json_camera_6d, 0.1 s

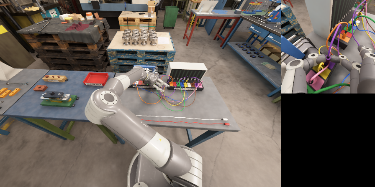R 164 -108 880, 67 12 74, 49 68 -55, 7, tips 0 -17 156, 30 100 174, 0 14 159, -30 97 175. Base. Camera 677, 0 -63 -77
{"arm": {"position": [0.164, -0.108, 0.880], "rotation": [0.564, -0.723, -0.399, 0.485, 0.681, -0.548], "gripper": 0.007, "thumb": [0.000, -0.017, 0.156], "index": [0.030, 0.100, 0.174], "middle": [0.000, 0.014, 0.159], "ring": [-0.030, 0.097, 0.175]}, "base": [0.000, 0.000, 0.000]}

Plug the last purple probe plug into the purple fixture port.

{"arm": {"position": [0.163, -0.101, 0.887], "rotation": [0.565, -0.724, -0.395, 0.484, 0.679, -0.552], "gripper": 0.000, "thumb": [0.000, 0.005, 0.142], "index": [0.030, 0.095, 0.176], "middle": [0.000, -0.020, 0.134], "ring": [-0.030, 0.094, 0.176]}, "base": [0.000, 0.000, 0.000]}
